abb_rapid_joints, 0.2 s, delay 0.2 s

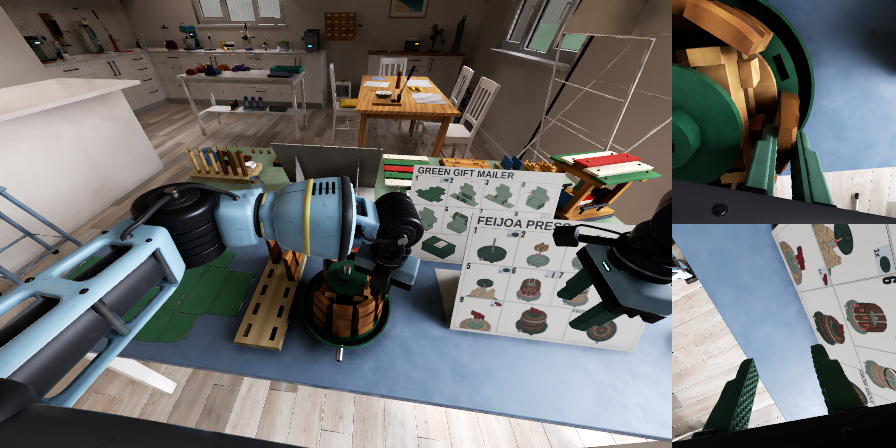R joints 123 74 -96 118 -87 91 -34, 419 -375 220, 0 -1 -100, 98 -22 0, 48. L joints 109 4 -93 87 -95 86 63, 458 -53 144, 0 0 -100, -33 -95 0, 13. Torso joints 431. Base. Camera 184 10 587, 73 9 -67, 12 -99 0
T_ROB_R: MoveAbsJ [123.1,74.0,-96.3,117.7,-87.0,91.3,-33.9], vmax, fine, tool0;
T_ROB_R: g_MoveTo 47.8;
T_ROB_L: MoveAbsJ [108.9,4.3,-93.0,86.5,-94.6,86.2,63.4], vmax, fine, tool0;
T_ROB_L: g_MoveTo 13.2;
Set_torso [430.8];
Set_base [0.0,0.0,0.0];

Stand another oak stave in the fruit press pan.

T_ROB_L: MoveAbsJ [109.3,4.3,-92.7,86.6,-94.2,86.6,63.4], vmax, fine, tool0;
T_ROB_L: g_MoveTo 28.2;
